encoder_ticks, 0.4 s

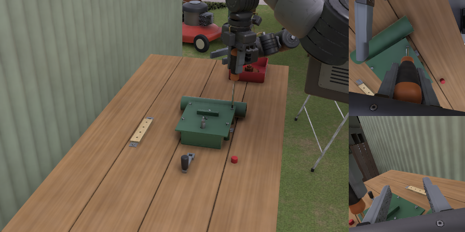R joints 63 53 -112 110 30 14 -120, 500 -123 192, 40 91 0, 91 -40 0, 54. L joints 117 -16 -119 101 -52 18 -90, 414 -62 200, 3 4 -100, -90 44 -1, 29. Torso joints 801. Base. Camera -109 1059 721, 48 -72 -49, -83 -55 -1
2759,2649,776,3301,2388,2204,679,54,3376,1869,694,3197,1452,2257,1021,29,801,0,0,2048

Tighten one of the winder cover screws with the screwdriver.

2759,2649,776,3300,2389,2205,680,54,3389,1870,676,3215,1489,2238,466,0,801,0,0,2048
